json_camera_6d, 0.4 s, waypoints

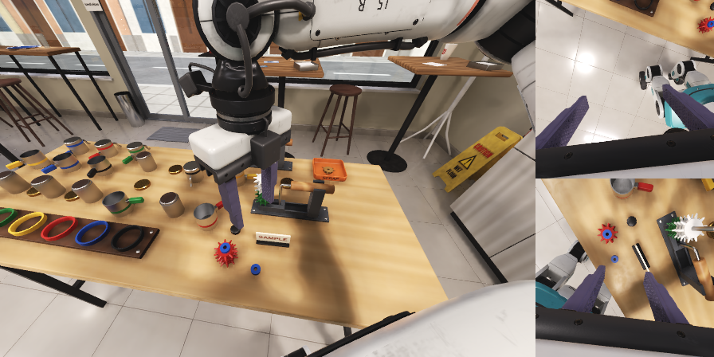R -26 52 327, 0 73 68, 69 -50 53, 67. L -400 67 28, 0 74 67, 95 -22 24, 128. Base. Head -19 42. Camera 1309, 0 -74 -67
{"right": {"position": [-0.026, 0.052, 0.327], "rotation": [-0.728, -0.464, 0.504, 0.685, -0.497, 0.532], "gripper": 0.067}, "left": {"position": [-0.400, 0.067, 0.028], "rotation": [-0.322, -0.639, 0.699, 0.947, -0.218, 0.238], "gripper": 0.128}, "base": [0.000, 0.000, 0.000], "head": [-0.328, 0.740]}

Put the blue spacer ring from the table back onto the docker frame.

{"right": {"position": [-0.030, 0.148, 0.368], "rotation": [-0.728, -0.462, 0.507, 0.686, -0.488, 0.540], "gripper": 0.038}, "left": {"position": [-0.400, 0.067, 0.029], "rotation": [-0.323, -0.639, 0.698, 0.947, -0.218, 0.238], "gripper": 0.128}, "base": [0.000, 0.000, 0.000], "head": [-0.327, 0.740]}
